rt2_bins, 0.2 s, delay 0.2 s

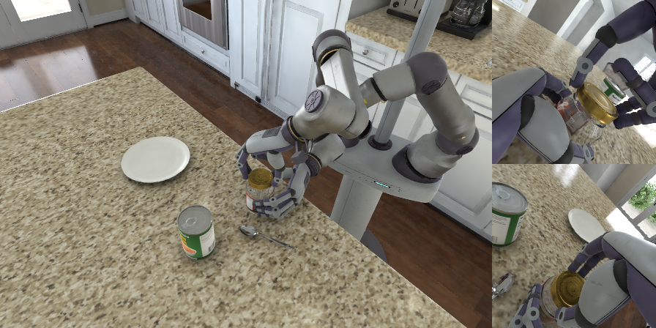R 583 -149 109, 1 0 -100, 20 -98 0, 56, tips 17 14 137, 26 86 138, 5 87 138, -11 31 88. L 589 -152 49, 66 -71 -25, -74 -68 0, 59, tips 17 -11 137, 26 -86 138, 5 -87 138, -15 -90 134. Camera 1035 133 666, -58 -42 -70, -59 81 1

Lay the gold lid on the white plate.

0 128 128 128 128 128 128 163 129 138 125 128 122 127 128 124 126 128 128 127 128 128 128 128 128 128 148 128 128 128 128 128 128 128 128 128 128 128 128
